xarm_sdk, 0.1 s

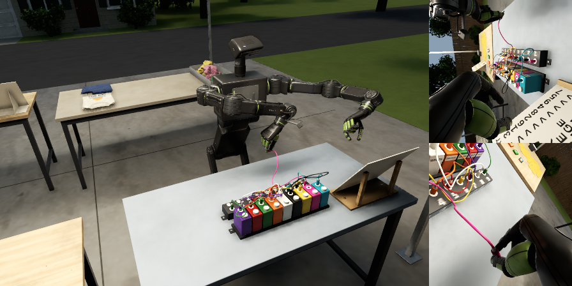R 394 4 169, -13 -4 -99, 26 -97 0, 1, tips 15 36 124, 16 59 126, 6 45 64, -10 43 57, -22 42 52. L 610 328 273, 65 -30 -70, 41 91 0, 13, tips 15 -27 124, 15 -67 125, 6 -44 74, -10 -40 66, -21 -39 59. Base. Camera 1524 -659 935, -83 27 -49, 33 94 -4
right.set_servo_cartesian([394.2, 4.1, 168.9, 179.8, 8.0, 15.0])
right.set_gripper_position(9)
right.move_thumb(15.1, 35.7, 124.5)
right.move_index(15.6, 58.5, 126.5)
right.move_middle(6.3, 44.8, 63.6)
right.move_ring(-9.8, 42.9, 57.2)
right.move_little(-22.0, 41.7, 51.9)
left.set_servo_cartesian([609.8, 327.5, 273.1, -180.0, 45.8, 155.5])
left.set_gripper_position(115)
left.move_thumb(15.1, -27.1, 124.4)
left.move_index(15.1, -66.6, 125.2)
left.move_middle(6.4, -43.6, 74.1)
left.move_ring(-9.7, -40.5, 66.3)
left.move_little(-21.4, -39.0, 59.4)
base.move(0.0, 0.0, 0.0)

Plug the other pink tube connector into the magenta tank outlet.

right.set_servo_cartesian([411.2, 8.1, 192.2, 179.9, -0.1, 18.9])
right.set_gripper_position(0)
right.move_thumb(16.1, 43.8, 122.2)
right.move_index(16.7, 50.0, 124.0)
right.move_middle(6.2, 44.8, 63.8)
right.move_ring(-9.9, 43.1, 57.1)
right.move_little(-21.2, 40.8, 51.3)
left.set_servo_cartesian([609.8, 327.8, 273.1, -180.0, 45.8, 155.5])
left.set_gripper_position(119)
left.move_thumb(15.1, -26.5, 124.4)
left.move_index(15.0, -66.4, 125.1)
left.move_middle(6.1, -43.8, 73.8)
left.move_ring(-9.7, -40.5, 66.5)
left.move_little(-20.6, -39.3, 59.1)
base.move(0.1, -0.1, 0.0)
